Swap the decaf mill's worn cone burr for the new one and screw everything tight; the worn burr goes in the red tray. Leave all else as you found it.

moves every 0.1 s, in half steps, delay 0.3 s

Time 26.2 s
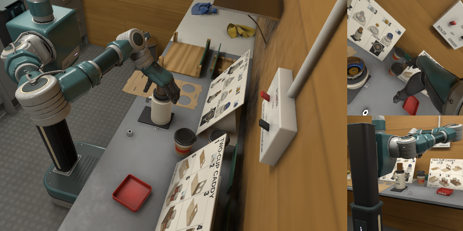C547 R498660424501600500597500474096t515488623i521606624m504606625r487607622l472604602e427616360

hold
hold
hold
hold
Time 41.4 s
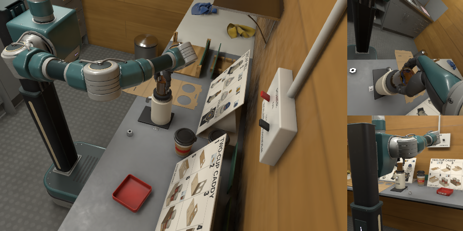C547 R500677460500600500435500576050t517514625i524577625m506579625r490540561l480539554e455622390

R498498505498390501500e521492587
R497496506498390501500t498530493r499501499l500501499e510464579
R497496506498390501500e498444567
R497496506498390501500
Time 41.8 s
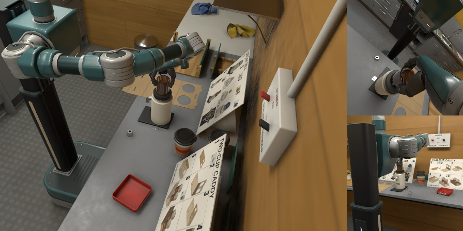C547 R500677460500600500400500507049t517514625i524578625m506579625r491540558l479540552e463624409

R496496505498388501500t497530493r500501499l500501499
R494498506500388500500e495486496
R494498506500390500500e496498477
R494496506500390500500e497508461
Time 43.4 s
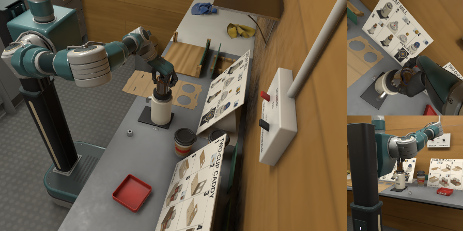C547 R500677461500600499600500498049t515515624i525578626m507580626r490543556l478542551e449608386

R497498499
hold
hold
Rt499515498i499492499m500491498
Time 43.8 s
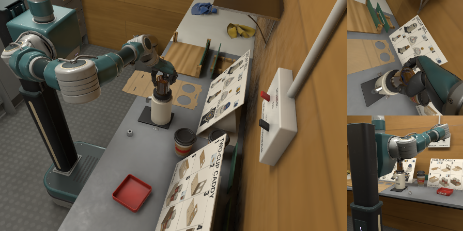C547 R500677460501600500593499538049t514515624i524578626m507580626r490543556l478542551e443613376

R497500499500508500500t500501500i500500501m500499500e501490506
R497498499500526500500t500499500i500501500m500501500
R497500499498548501500t500499500i500501500m500501500
R498500501498574501500t499498500i499501500m500501500
R497500504500596500500t499497500i499502500m500502500
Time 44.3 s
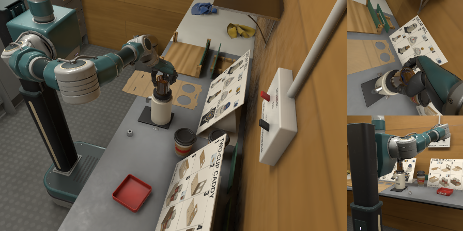C547 R500677460501600500593499536051t515514624i525579626m507581626r490543556l478542551e443612376

R497498504499608498500t500492499i499507499m499507499r500499502l500499503e545476589
R499498503499610498500t500494500i499507499m499505499r500498506
R499498503497610499500i499504499m499502499l501498506
R499498503498610501500i499500500m500499500
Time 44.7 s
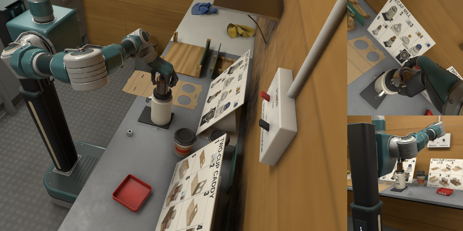C547 R500677460500600500599500487057t514511625i525583626m507584626r490543556l478542551e449608386

R497500504498610501500t501501500i500499500r500500502l500500503e529500589
R497500504500610500500r500500502l500500502
R498498505499610498500r500500502l500500502e531556552
R499500503498610501500r500500502e526560538
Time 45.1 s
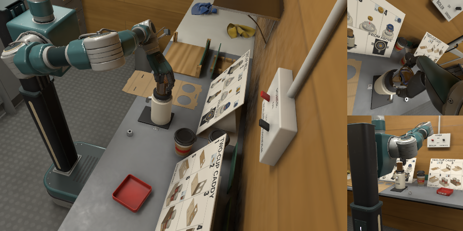C547 R500677460500600500567500426068t514505624i523589625m506588625r490541562l479540556e457607405

R499502498498610501500r500500502e513522543
R498498501499610498500l500499501e505498538
R497498502499608498500e504504523
R498500501500608500500
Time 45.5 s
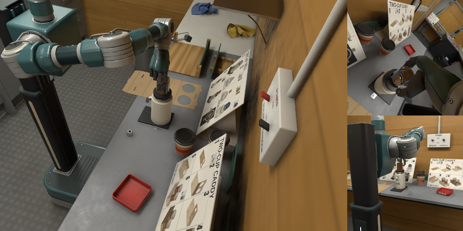C547 R500677460500600500483500401066t515507624i524588625m507588625r490541564l479540559e462614417

R498500501500608500500e505544472
R497500499500610500500e506558449
R496502497499610498500
R496502497499610498500e489532422
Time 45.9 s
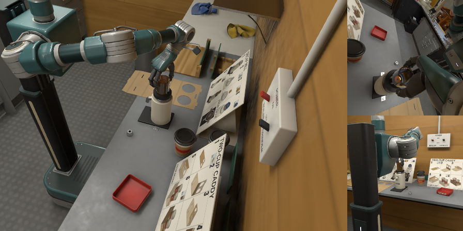C547 R500677461500600499417500444066t515507624i524588625m507588625r490541566l478539560e463615422

R496500500501608497500
R498500501501610497500
R498498501502610499500
R497500502502610499500
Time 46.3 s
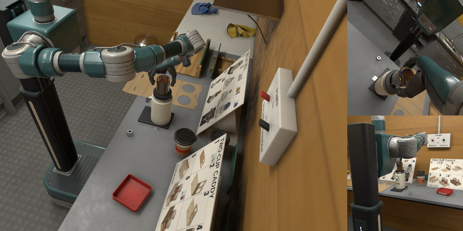C547 R500677460500600499402500520066t515507624i524588625m507588625r490541566l478539560e463624409

R497500502501610497500
R497498504501606497500
R497498504501588497500
R497500504501564497500
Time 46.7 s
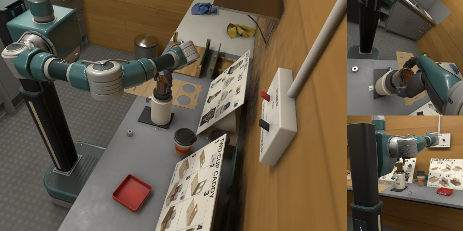C547 R500677460499600499438500579066t515507624i524588625m507588625r490541566l478539560e455623389

R497500504501536497500
hold
hold
hold
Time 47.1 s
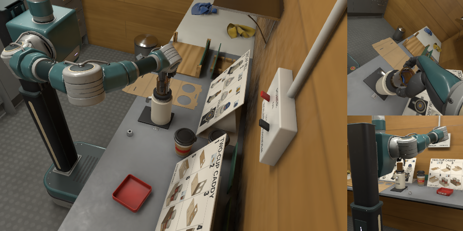C547 R500677460499600500503500600066t515507624i524588625m507588625r490541566l478539560e445615378

Rt500506500i500493500m500494500
Rt500511500i500488500m500489500
R497500504498498501500t500512500i500487500m500488500
Rt500499500i500488500m500488500
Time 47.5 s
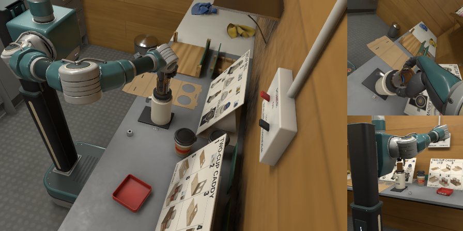C547 R500677460500600500513500599065t515507624i524587625m507587625r490541566l478539560e444614377

R498500501500496500500t500509499i499497500m500496499r500500499l501501499
R497500499500490500500t501522497i499494499m499493498r500500497l501500497
R497500499500474500500t502533493i499490498m499490496l501500497
R499500503500454500500t502529494i499487498m500487496r500500497l501500497
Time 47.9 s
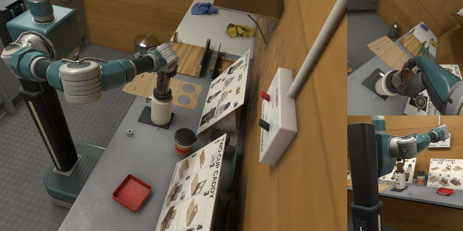C547 R500676461500600500512500599052t515510625i524577626m507578626r490541566l478539560e445614377

R500500504500426500500t501530493i499483497m500483495r500500497l501500497
R500500504500402500500r500500497
R500500504500392500500m500484496r500500497l500500498
R500498504500390500500
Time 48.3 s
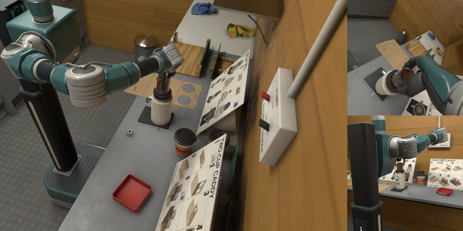C547 R500677460500600500494500600050t516514624i524579626m506580625r490540563l479539557e447618379

R498498505500390500500r500501497l500501498
R498498505498390501500
R498498505498388501500e530494600
R497498506498388501500i497485497r499501499l500501499e517476589
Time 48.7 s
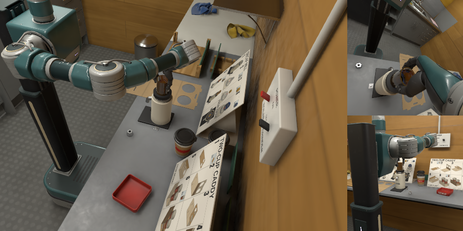C547 R500677460500600500422500562050t516514624i525578625m506579625r491540559l479539554e458625394

R497496506500390500500e508452580
R497496506500390500500e498442567
R497496506498390501500t498531493r500501499l500501499
R496498505498388501500
